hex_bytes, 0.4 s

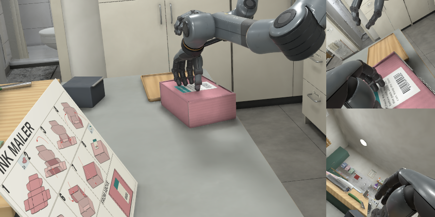R 43 338 1613, -79 57 -23, -55 -82 -15, 17, tips 17 30 124, 25 64 124, 6 64 124, -14 64 120. L 58 443 1404, 3 100 4, 37 3 -93, 45, tips 17 -14 123, 26 -76 125, 6 -76 125, -15 -76 121. Base. Camera 1321, -2 35 94, 100 7 0

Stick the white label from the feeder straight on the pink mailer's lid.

800800800800800800D1480080080080080080080080080080080080094676D7FF7EF80782FA588067C47FB7F984C7FA800825803805820801800800800
